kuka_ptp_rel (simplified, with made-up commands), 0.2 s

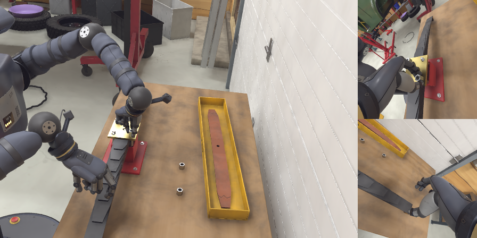R joints 96 70 -73 121 -105 85 -129, 493 -288 200, 0 0 -100, 100 0 0, 61, tips 15 9 125, 24 85 126, 6 85 126, -10 40 66, -22 39 60. L joints 122 -3 -133 68 134 -105 170, 520 76 147, 0 0 -100, 52 -85 0, 15, tips 15 -33 125, 23 -62 126, 6 -62 126, -10 -40 66, -21 -39 59. Torso joints 595. Base. Camera 731 -982 892, -4 85 -53, 99 10 8

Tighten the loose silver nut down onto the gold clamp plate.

R: PTP_REL {A1 -0.04, A2 0.13, A3 0.00, A4 0.06, A5 0.01, A6 -0.09, A7 -0.04}
L: PTP_REL {A1 0.15, A2 2.49, A3 5.08, A4 6.34, A5 -10.08, A6 1.35, A7 -7.33}
L: GRIP(0.0)
L: SET_thumb({thumb_x 0.2, thumb_y -5.0, thumb_z -2.1})
L: SET_index({index_x -0.3, index_y 2.1, index_z -1.0})
L: SET_middle({middle_x -0.5, middle_y 2.1, middle_z -1.5})
L: SET_ring({ring_x 0.1, ring_y -0.1, ring_z -2.1})
L: SET_little({little_x 0.5, little_y 0.1, little_z -1.5})
